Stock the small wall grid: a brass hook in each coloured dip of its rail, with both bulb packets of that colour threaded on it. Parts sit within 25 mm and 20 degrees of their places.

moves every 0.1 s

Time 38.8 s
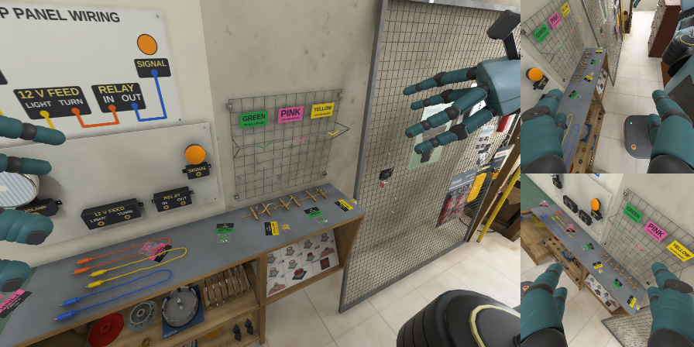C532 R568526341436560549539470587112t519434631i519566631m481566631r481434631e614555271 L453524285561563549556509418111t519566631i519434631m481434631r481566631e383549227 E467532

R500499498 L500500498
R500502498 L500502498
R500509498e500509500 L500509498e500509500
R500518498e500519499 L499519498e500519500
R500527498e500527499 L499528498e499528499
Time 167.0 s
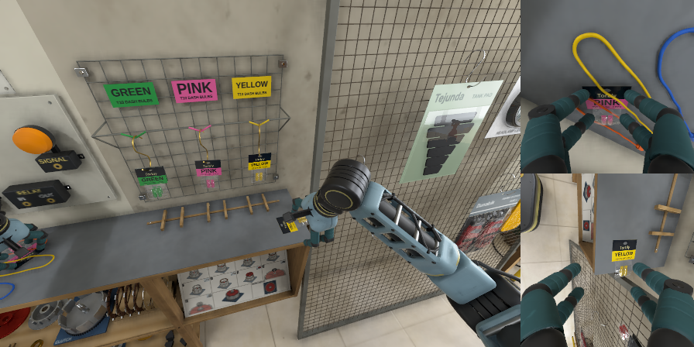C537 R530607338490593536470463588066t519459631i519541631m481541631r481459631e593591283 L338624328468593515457500410044t518529631i519469631m481477630r481523630e372560246 E500537

Li500514497m500508498r500492498
Lt500493499i500512498m500501500r500499500
Lt500495499i500509499m500496501r500505501
Lt500496500i500507499m500493502r500507502
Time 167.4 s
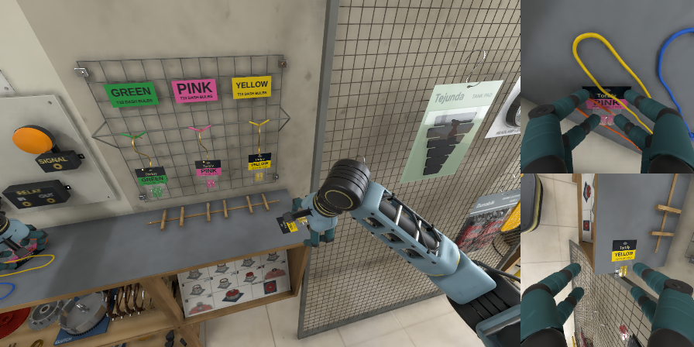C537 R530607338490593536470463588066t519459631i519541631m481541631r481459631e593591283 L338624328468593515457500410044t518529631i519469631m481483628r481517629e372560246 E500537

Lt500497500i500505500m500493502r500507502
Lt500498500i500504500m500494502r500506502
L501500500t500499500i500503500m500495501r500505501
L505500501500501500500
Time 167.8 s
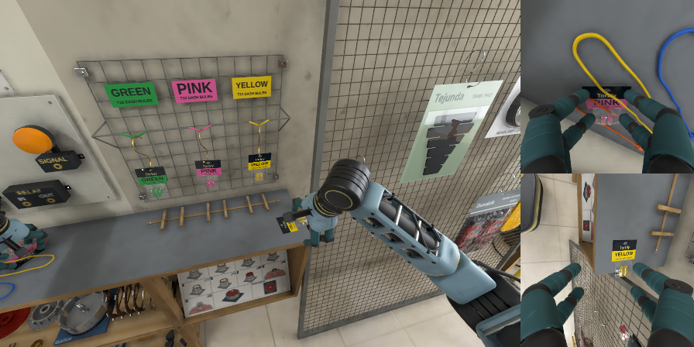C537 R530607338490593536470463588066t519459631i519541631m481541631r481459631e593591283 L338624328468593515457500410044t518529631i519469631m481475631r481525631e372560246 E500537

L510500502500502500500i500502500
L517501505500504500500t500497500i500504500m500501500r500499500
L523501507500505500500t500495499i500507499m500505499r500495499
L529501510500507500500t500494499i500509499m500506499r500494499
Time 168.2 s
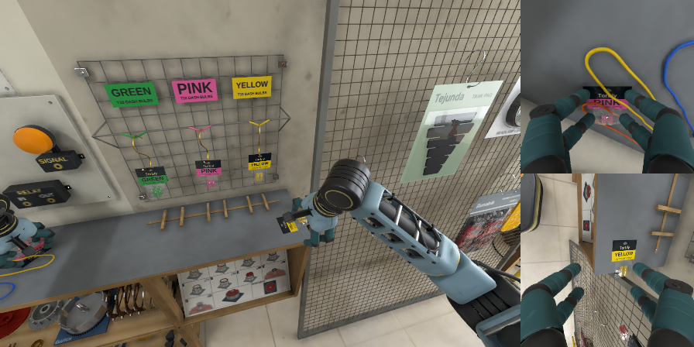C537 R530607338490593536470463588066t519459631i519541631m481541631r481459631e593591284 L343624330468593517454500411044t518530631i519470631m481476630r481524630e372560246 E500537

L532501511500508500500i500508499
L531501511500508500500t500495499i500506499m500501500r500499500
L528501510500508500500t500496499i500505499m500498500r500502500
L522501507500507500500t500497499i500503499m500496500r500504500
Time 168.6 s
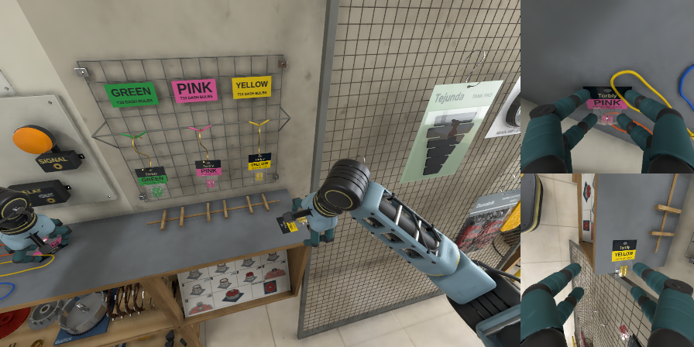C537 R530607338490593536470463588066t519459631i519541631m481541631r481459631e593591283 L351624333469593519447500415044t518530631i519470631m481479630r481521630e372560247 E500537

L516501505m500496501
L511500503500503500500t501499500i500501500m500494501r500506501
L506500501t501504500i500496500m500491501r500509501
Lt500506501i500493501m500488501r500512501
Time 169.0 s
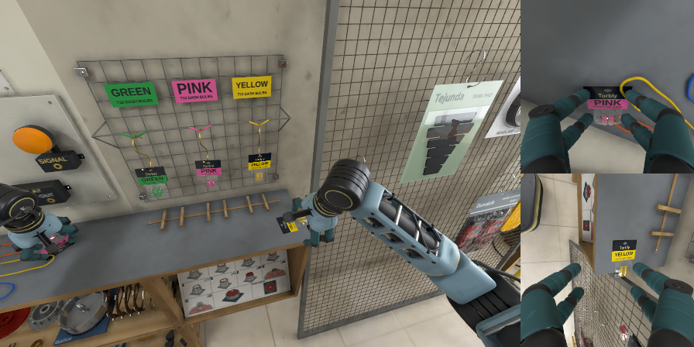C537 R530607338490593536470463588066t519459631i519541631m481541631r481459631e593591283 L355624335470593520444500417044t518531631i519470631m481473631r481527631e373561248 E500537

Lt500507500m500490500
Lt500506500i500494500
Lt500505500i500495500
Lt500501500
Li500496500
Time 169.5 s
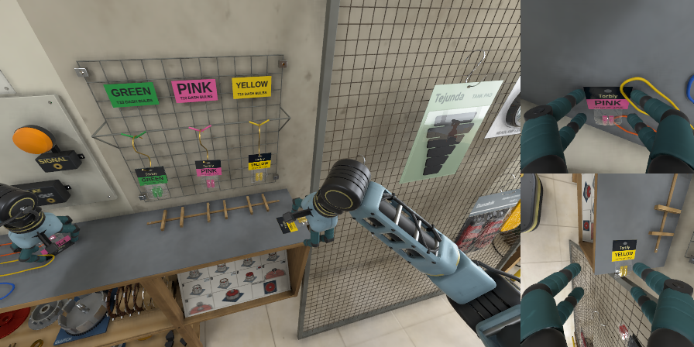C537 R530607338490593536470463588066t519459631i519541631m481541631r481459631e593591283 L355624335470593521443500418058t518538631i519463631m481463631r481536631e373561248 E500537

L499495500
L497490502500500501500
L490488507502500503500t500499500i500499500
L483490512503500504500i500502500
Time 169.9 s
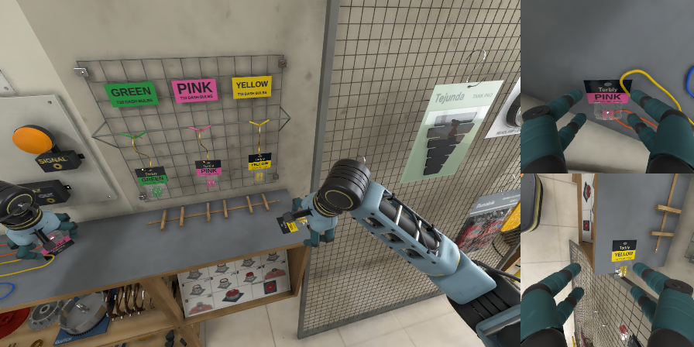C537 R530607338490593536470463588066t519459631i519541631m481541631r481459631e593591283 L354622336469593521443500418060t518537631i519461631m481463631r481536631e373561248 E500537

L481495513503500505500
L484498511503500504500
L490500506
hold
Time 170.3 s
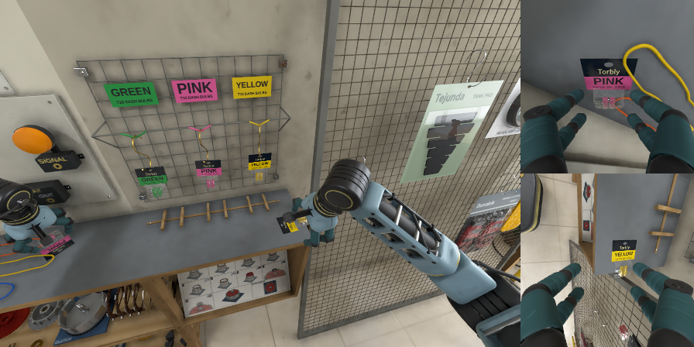C537 R530607338490593536470463588066t519459631i519541631m481541631r481459631e593591283 L349621340466591523443500418058t518537631i519462631m481463631r481536631e373562251 E500537

hold
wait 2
L501502500
L501505500500499501500
L501507500
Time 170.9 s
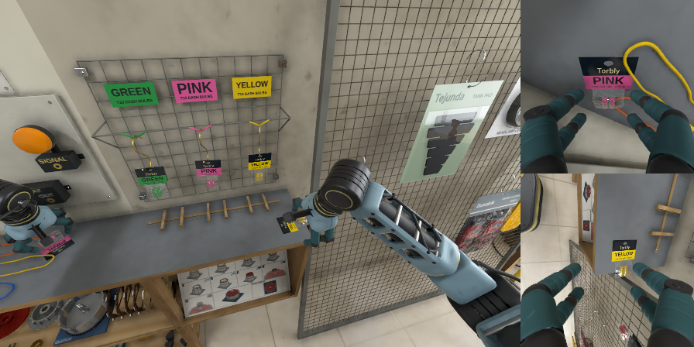C537 R530607338490593536470463588066t519459631i519541631m481541631r481459631e593591283 L348622340465591524444500417058t518537631i519462631m481463631r481536631e373562251 E500537

L501507500t500495500i500505500m500505500r500495500
hold
L500502500501499500500t500495500i500505500m500505500r500495500
L500501499t500495500i500505500m500505500r500495500
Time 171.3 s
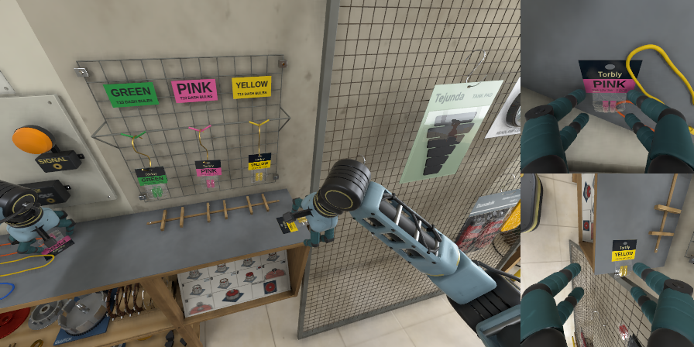C537 R530607338490593536470463588066t519459631i519541631m481541631r481459631e593591283 L348624340465591524444500417051t518533631i519465631m481467631r481532631e373563251 E500537

Lm500505500r500496500
Lt500496500i500505500
Lt500499500i500502500m500501500
Lt500495499i500507499m500506499r500493499
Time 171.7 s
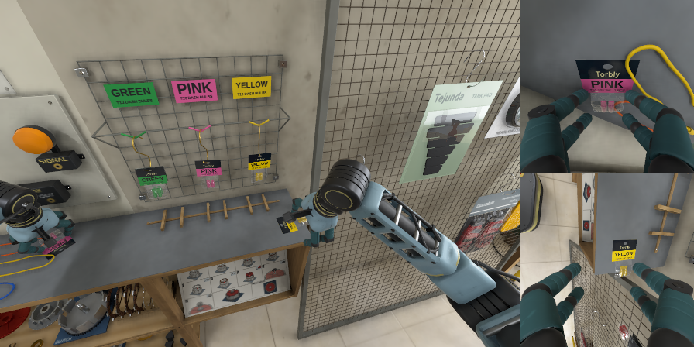C537 R530607338490593536470463588066t519459631i519541631m481541631r481459631e593591284 L348624340465590524445500417046t518530631i519468631m481471631r481529631e373563252 E500537

Lt500492498i500512497m500511497r500488497
Lt500490498i500515497m500514497r500486496
L501501499r500490497
L504500499500499500500t500492499i500512498m500503500r500497500
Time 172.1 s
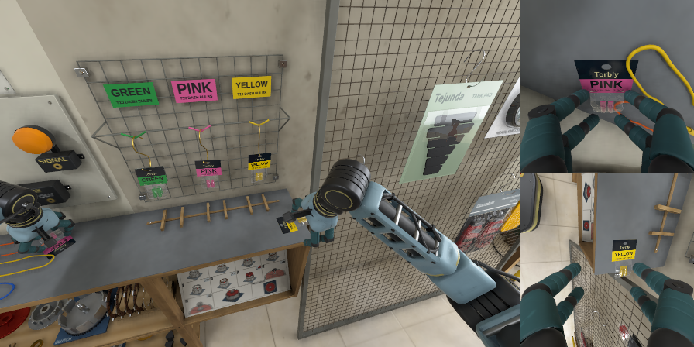C537 R530607338490593536470463588066t519459631i519541631m481541631r481459631e593591283 L348624340465590524445500417044t518529631i519469631m481481629r481518629e373563252 E500537

L509500499500498500500t501494499i500509499m500497501r500503501
L516500499500496500500t501496500i500507500m500494502r500506502
L523501498500493500500i500505500m500493502r500507502
L528501495500490500500t500497500i500504500m500494502r500506502
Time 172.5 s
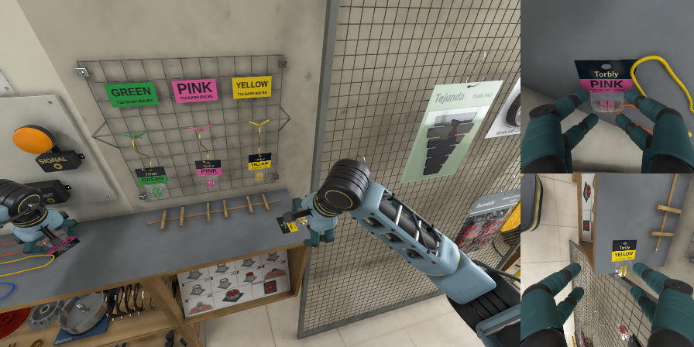C537 R530607338490593536470463588066t519459631i519541631m481541631r481459631e593591283 L351623340464590522448500415044t519530631i519470631m481479630r481520630e374563252 E500537

L531501493500489500500t500498500i500503500m500495501r500505501
L527501492500490500500i500502499m500496500
L521501493500493500500m500497500r500503500
L518500497500495500500e503515503
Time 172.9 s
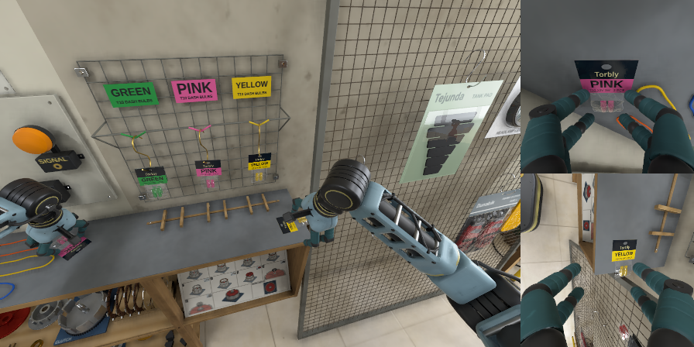C537 R530607338490593536470463588066t519459631i519541631m481541631r481459631e593591283 L360623338461590518458500409044t518530631i519469631m481474631r481525631e374563252 E500537

L513501495500495500500t500497499i500505499m500502499r500498499e504527500
L509501492500494500500t500495499i500508499m500505499r500495499e505534496
L505501489500494500500t500494499m500506499r500494499e505531495
L503501490500495500500t500498500i500505500m500501500r500500501e504522495
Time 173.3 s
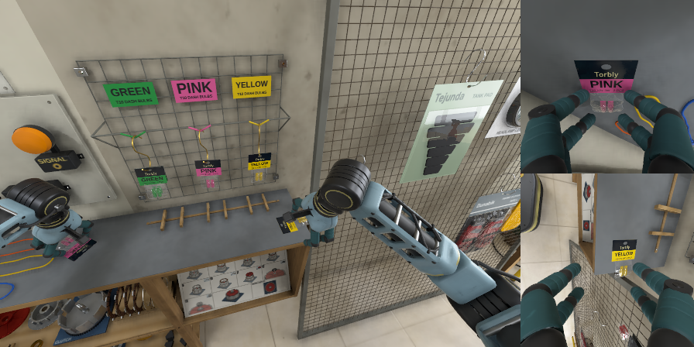C537 R530607338490593536470463588066t519459631i519541631m481541631r481459631e593591283 L363623337460590516462500407044t518529631i519469631m481477630r481522630e375571251 E500537

Lt500506500i500497500m500490501r500511501e503513499
Lt501511500i500491500m500482501r500519501
Lt501513500i500490500m500483501r500517500
Lt501511500i500489500r500511500
